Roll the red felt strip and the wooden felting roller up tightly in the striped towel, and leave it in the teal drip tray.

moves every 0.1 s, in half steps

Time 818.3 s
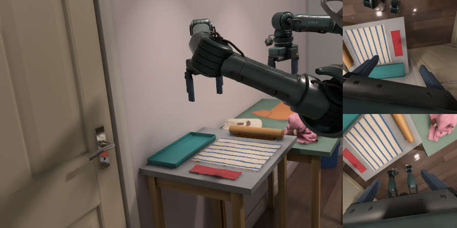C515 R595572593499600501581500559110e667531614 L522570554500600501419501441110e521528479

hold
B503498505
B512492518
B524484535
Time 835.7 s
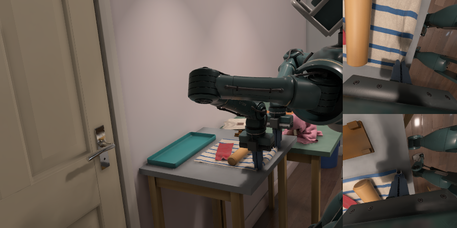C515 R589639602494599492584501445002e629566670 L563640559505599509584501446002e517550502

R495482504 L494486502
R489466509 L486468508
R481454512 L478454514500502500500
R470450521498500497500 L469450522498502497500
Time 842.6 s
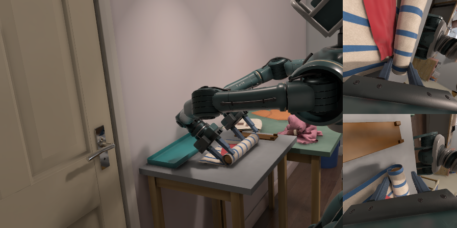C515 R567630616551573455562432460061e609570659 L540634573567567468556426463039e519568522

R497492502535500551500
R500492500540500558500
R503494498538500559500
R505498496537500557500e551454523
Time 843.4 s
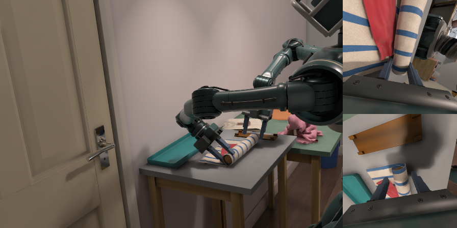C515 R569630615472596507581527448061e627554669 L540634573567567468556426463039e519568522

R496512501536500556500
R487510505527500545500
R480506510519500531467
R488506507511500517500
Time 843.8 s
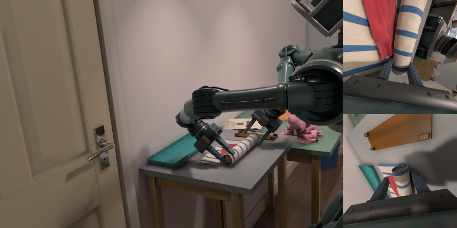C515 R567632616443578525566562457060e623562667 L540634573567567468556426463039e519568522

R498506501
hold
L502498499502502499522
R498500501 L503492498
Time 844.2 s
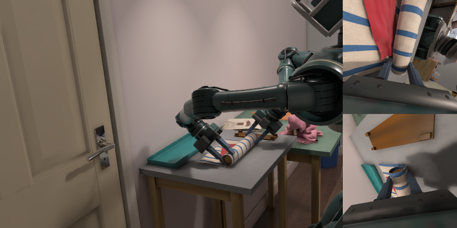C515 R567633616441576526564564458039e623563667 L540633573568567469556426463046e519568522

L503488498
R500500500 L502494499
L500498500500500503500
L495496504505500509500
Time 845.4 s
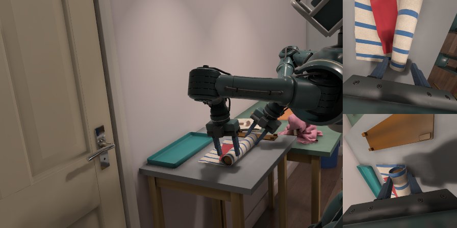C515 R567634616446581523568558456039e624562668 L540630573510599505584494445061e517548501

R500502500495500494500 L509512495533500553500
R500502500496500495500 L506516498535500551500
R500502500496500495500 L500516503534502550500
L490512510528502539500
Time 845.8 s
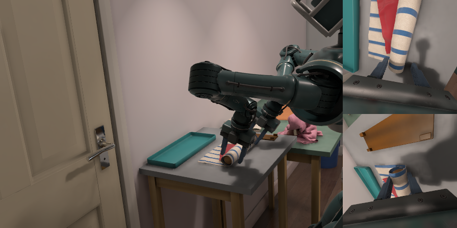C515 R566634616449584521570554454039e624561668 L541634572473592529577539449061e518547501

R500502500498500497500 L483510514521500527467
L489508509511500514500
L500506500
hold
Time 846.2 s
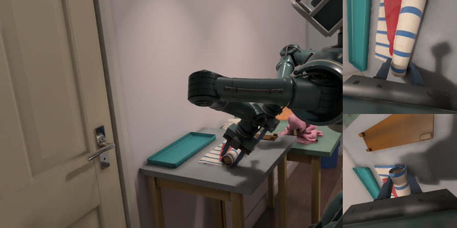C515 R566634616450584520571553454039e625561668 L539635574462584538571553453041e517552502

hold
hold
R501502502494502492500e502488499 L499500498493500491500
R501500502487502480500 L500498497485500481500e505472496
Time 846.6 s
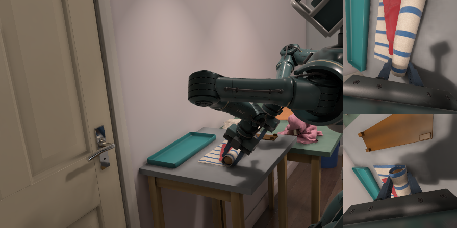C515 R567634616452586519572551453039e625559668 L539635573464586537572550453039e517552502

R501500502477502464500 L500498497476500466500
R502500503469502453500 L499498496466498453500
R502500503465502446500 L500498497464498447500
R504500502465502446500 L500498497464498447500
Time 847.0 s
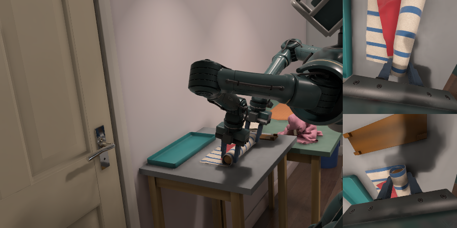C515 R567634616482598500583515446039e625554668 L540635573493598517583515446039e518545502

R504502502465502446500 L499500496464498447500
R504502502464502444500 L499500496462498446500
R506500501464502444500 L500500497462498446500
R506500501464502447500 L500498497462498446500
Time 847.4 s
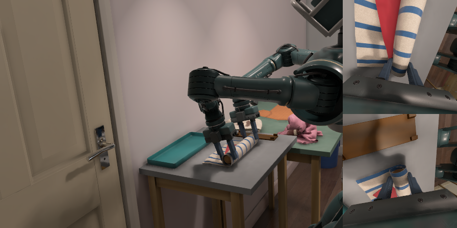C515 R567634616521594474579468448039e618560665 L540635573532594491579468448039e517553509

R504498499464500447500 L500496497464498447500
R503496500467500447500 L500496497465498449500
R503496500474500457500 L500496497471498459500
R503494500482500471522 L499496498479498473500
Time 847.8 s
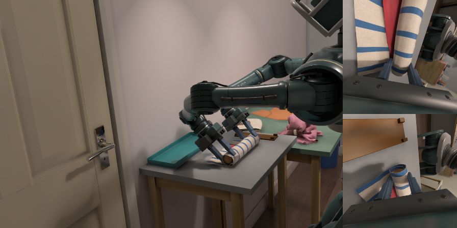C515 R567633615552572453560431461039e608570658 L540634573564572471560431460039e518564520

R506488501492500486500 L499496498490498487500
R504486499
R502490499
R500496500501500502500 L500498500500500500500
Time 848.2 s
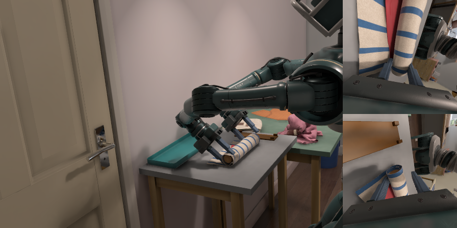C515 R568631615556567451556426463061e607571657 L540634573567567468556426463039e519567522

R495496504507500509500
R491494507514500522500
R492492506524500537500 L501500502
R497492502534500550500
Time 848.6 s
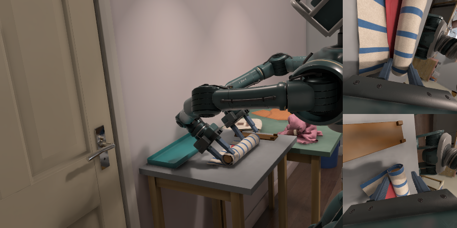C515 R567630616544580459567440456061e611566661 L540634573567567468556426464039e519566523

R500492500540500558500e557436534
R504494499540500558500e554442527
R505498496538500559500
R506500495538498559500
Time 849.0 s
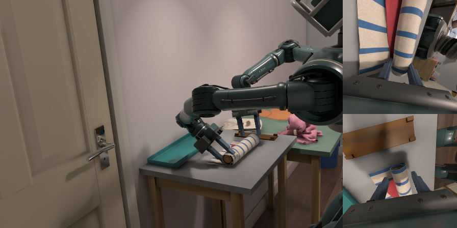C515 R567629616504599486583489445061e623554667 L540634573567567468556426464039e519567523

R508506494539498556500
R508510494539498556500
R505514496538500559500
R498514501537500557500
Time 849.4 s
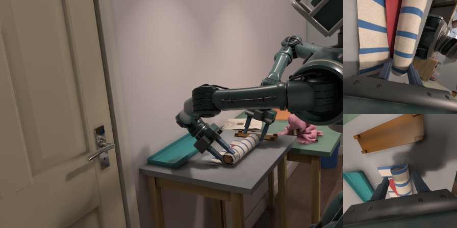C515 R569631615462592514577539450061e625552668 L540634573567567468556426464039e519567523

R487508505529500546500
R479504509519500531467
R488506507510500515500e488516494
R498506501e492502496
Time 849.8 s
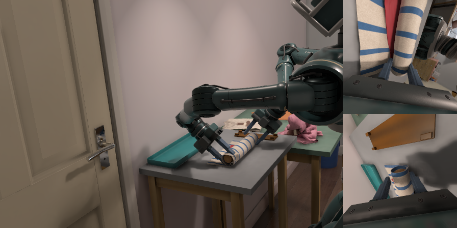C515 R566633616441577526564564457047e621559666 L540634573567567468556426464039e519567523

R500502500501500502500e496500498
L500498500502502499522
R500502500 L502492499
L503486498
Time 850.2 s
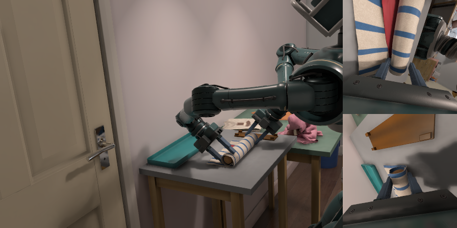C515 R567633616441576526564564458040e621559666 L540633573567567469556426463054e519566522

hold
hold
hold
R500500500494500492500 L495496504505500509500
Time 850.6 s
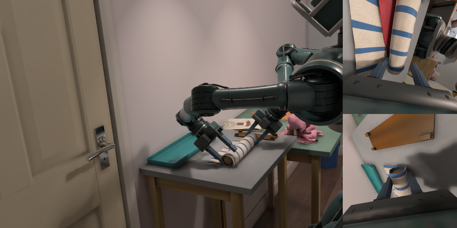C515 R567633616441576527564564458040e620559666 L541632572567567469556426463061e519566522

R500502500487500480500 L489494506514500522500
R501502502477500464500 L491492505525500539500
R503502500469500453500 L496494501533500553500e493428439
R503502498465500449500 L502494499538500559500
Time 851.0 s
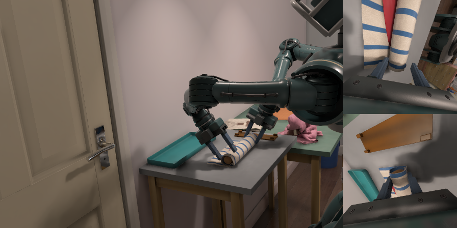C515 R567634617461591514577540450040e624553667 L539631573546587481573451453061e517555513

R503502498464500447500 L503494498540500558500
R505500496464500447500 L506496498539502556500
R505500496465500449500 L508500497537502557500
R505502496466500450500 L509506495536500556500
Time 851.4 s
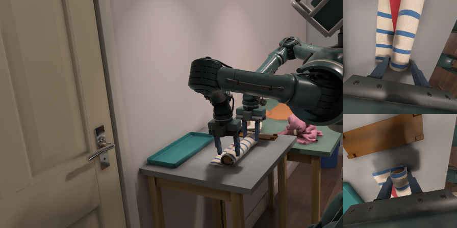C515 R567634617499599489583495445040e622553666 L540630573504600509584501445061e519542502

R505502496467500452500 L509510495535500551500
R505500496469500453500 L506512498534502550500
R505500496469500453500 L501512502534502550500e488546517
R502500496471500459500 L493508508533500545500e483572511
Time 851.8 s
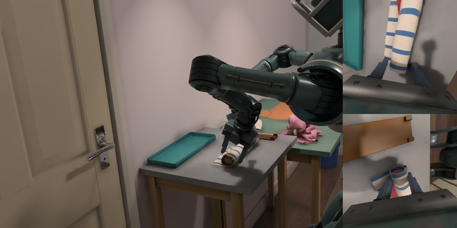C515 R567634616533588467574454451040e615561663 L541633572468589533574545450061e518544503

R500500497478500469500 L485506514526500536500
R502500499487500480500 L484506512516500523467
L494506505
L498506501502500503500
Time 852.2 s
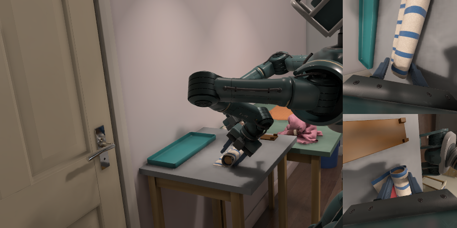C515 R568634616546578457565437457040e610566659 L539634573453577543564564458050e517554506

hold
R502496499500498500521
R503490498
R503488498
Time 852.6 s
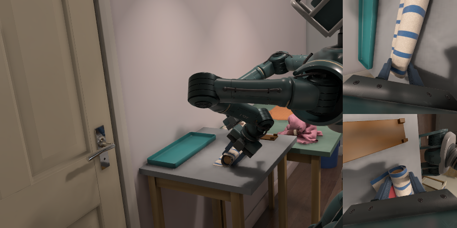C515 R568633615546578458565438457053e610565660 L539635573452576544564564458040e517554506

R503494500
hold
hold
hold
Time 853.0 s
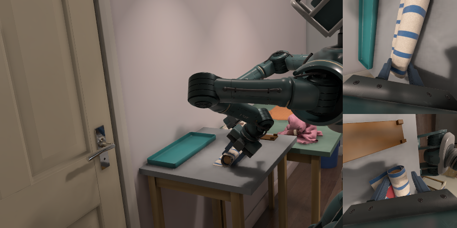C515 R568632615546578458565438457061e611565660 L539635573452576544564564458040e517554506

R495496504505500509500 L502500499494500492500e499504486
R489492506513500520500 L502500499488500481500e498502468
R491490505523500536500 L500502497478500469500
R498490501531500547500 L500502497471500459500
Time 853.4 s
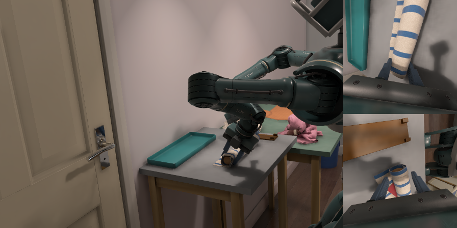C515 R567630616530590468576457450061e614560662 L539635573466588534574547452040e517553501

R503490500535500551500e547444521 L502500499469500453500
R502494499535500551500e542446515 L502500499469500451500
R503498498535500551500 L502502499467500452500
R506500495535500551500 L503502498467500452500
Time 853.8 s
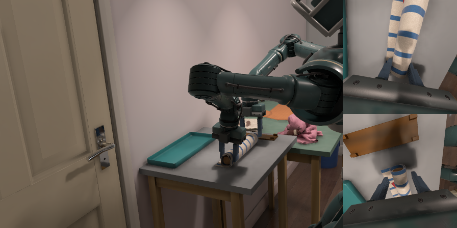C515 R568629616492600494583503445061e623549666 L539635573500599512584506446040e518547501

R509506495535498551500 L505500496467500452500
R506510495535498551500 L505500496467500452500
R502512499533500553500 L506500498467502452500
R494512502532500551500 L504500499470502452500
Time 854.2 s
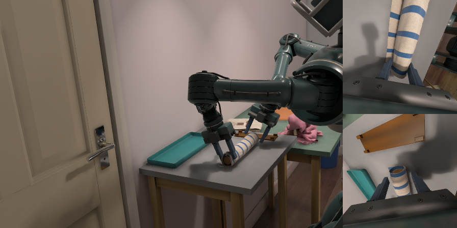C515 R569632615455588518574547452061e623548666 L540635573536593489578464449040e517554508

R485508507525500542500 L502500499476500463500
R480506510517500528467 L502500499483500475500
R489506506508500514500
R498506501504500505500 L502500499498500497500
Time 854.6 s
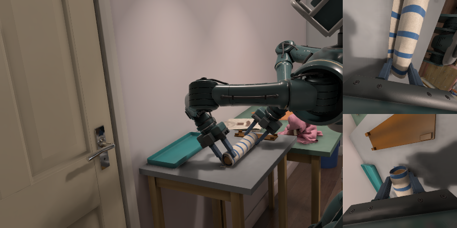C515 R567633616441576526564564458042e619556665 L540635573550584480571447454040e517560514

hold
R500500500 L502498499500502500521
L503492498
L505488496
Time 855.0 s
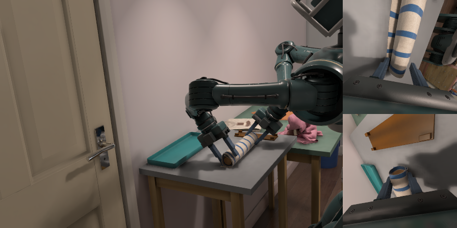C515 R567634616441576526564564458040e619556665 L540634573550584480571447454060e517560513

hold
hold
hold
R500500500495500494500 L495494504505500506500
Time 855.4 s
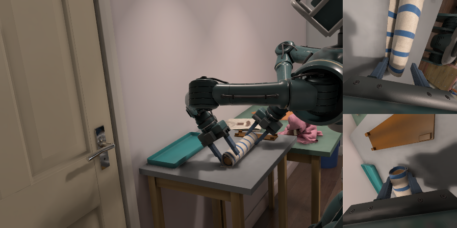C515 R567634616441577526565564458040e619556665 L541633572549585480571447454061e517559513

R500500500490500485500 L492490506514500517500
R501502502483500472500e515464503 L492490503522500531500
R503502500476500463500 L497490500528500542500
R503500498472500458500 L502492499530500548500
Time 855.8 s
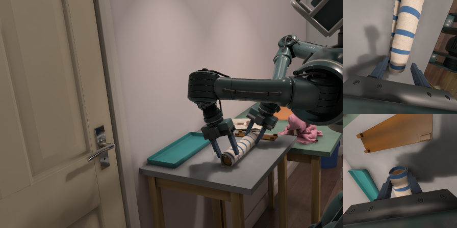C515 R567634617460590515576542450040e622550666 L539631573526597496581476447061e517552506

R503500498472500458500 L504494499531500549500
R502502499472500461500 L504498499533502548500
R502502499472500461500 L505500496531502547500
R503502498472500458500 L506506495531500547500
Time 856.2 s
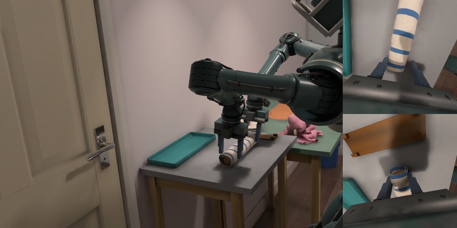C515 R567634617489599496583507445040e623547665 L540631572490598518582519446061e518545500

R505500496472500458500 L508510497531500547500
R505500496472500458500 L503512500533500548500
R503500498472500461500 L497510505531500547500e493538533
R502500496478500469500 L487506513526500536500
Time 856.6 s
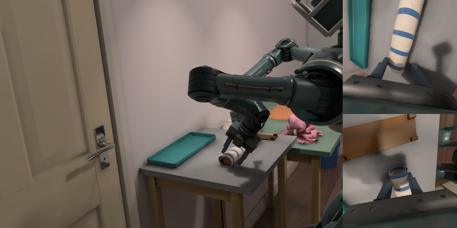C515 R567634616518595476580472447039e619553664 L541633572459582539569556455061e517549503

R503500498485498481500 L482504516517500525467
R502500499493498491500 L488506507508500514500
L498506501
R502500499 L502504499
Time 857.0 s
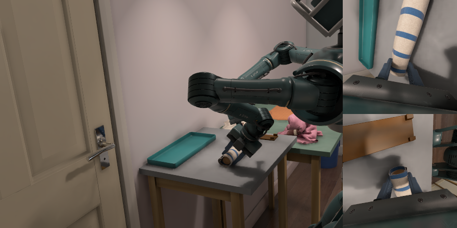C515 R567634616524593472578464448039e616556663 L539634573452576543564564458039e517554506

R502498499500498500522
R505494496
R506490495
R506492498
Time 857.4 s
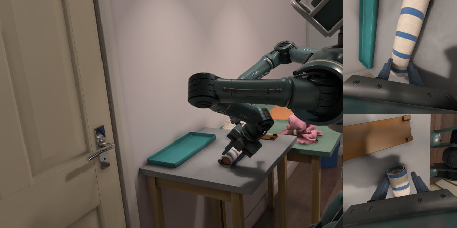C515 R568632615524593472578464449061e617555664 L539634573452576544564564458039e517554506

R501496502501500502500
R495494504505500506500 L500500500498502497500
R491488505510500515500e510474503 L500500500495502494500e500504484
R495488504519500528500 L502502499491500489500e497510477
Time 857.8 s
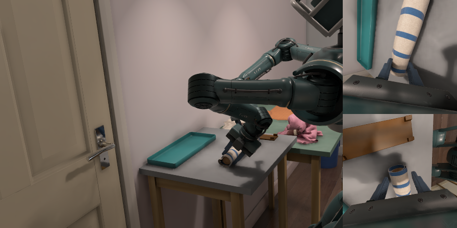C515 R567631616516596477581474447061e618553664 L539635573455579542566561457039e516554504

R500492503527500537500 L502504499490500485500
R503496498529500543500 L502504499488500481500
R505500496529500543500 L502504499484500480500
R506510495529498543500 L502504499484500480500
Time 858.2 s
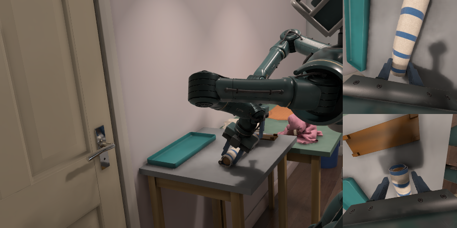C515 R568630616485599498583512445061e623544665 L539635574466587535574548452039e517553501

R503516498528498542500 L502506499488500481500
R491518502520500532500 L502506499492500486500
R482518509513500523467 L502506496493502491500
R487514510507500512500 L500506497495502494500
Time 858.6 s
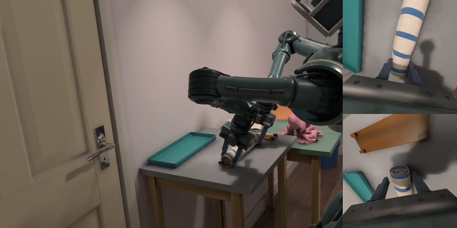C515 R567634616464592511578537449056e622545664 L539635574474592530577539450039e517550500

R500508503
hold
R500500500
hold
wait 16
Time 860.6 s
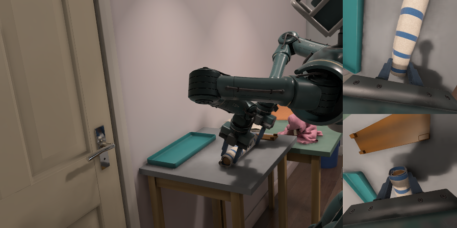C515 R567635616463592511577537449041e622546665 L539635574474592530578538450039e517550500

R494488502 L497494500
R487474505 L490480503
R471456512e507464492 L475460510
R458446520 L461446515
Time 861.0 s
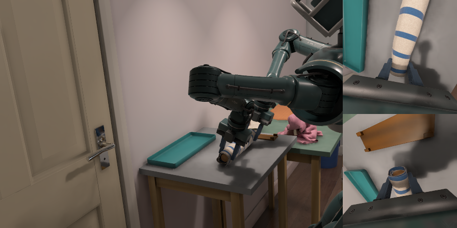C515 R564630617463592511578537449041e623542664 L536630575475592530578538450039e518547498

R434450529 L440450524e509464485
R419462536 L421462532
R408472539 L410472535
R406478538 L407478534
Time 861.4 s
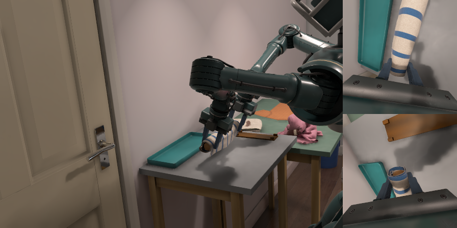C515 R548621624464593511578537450041e620539661 L520621581475592530578538451039e519542496

R406486538 L406486535
R407492540e456514476 L404494537497502502500
R406500543 L404500537
R408502544 L406504538e496516541
